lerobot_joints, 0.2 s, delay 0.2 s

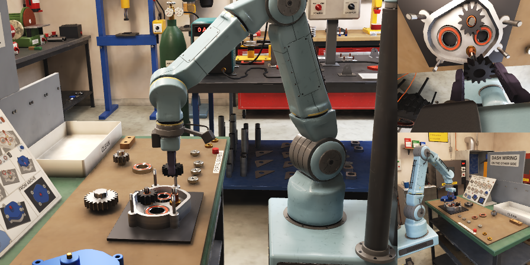R joints -27 11 -4 119 -14 57 0, 417 156 136, 1 0 -100, 13 -99 0, 50. Torso joints 468. Base. Camera 203 1222 563, 13 -95 -30, -99 -13 -3
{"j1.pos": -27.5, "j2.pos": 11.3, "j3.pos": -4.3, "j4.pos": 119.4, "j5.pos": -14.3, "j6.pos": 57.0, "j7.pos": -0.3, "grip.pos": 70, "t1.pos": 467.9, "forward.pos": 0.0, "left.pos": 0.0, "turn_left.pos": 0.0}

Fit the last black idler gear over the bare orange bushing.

{"j1.pos": -27.8, "j2.pos": 11.5, "j3.pos": -4.2, "j4.pos": 119.7, "j5.pos": -14.2, "j6.pos": 56.4, "j7.pos": 0.5, "grip.pos": 56, "t1.pos": 467.9, "forward.pos": 0.0, "left.pos": 0.4, "turn_left.pos": 0.0}
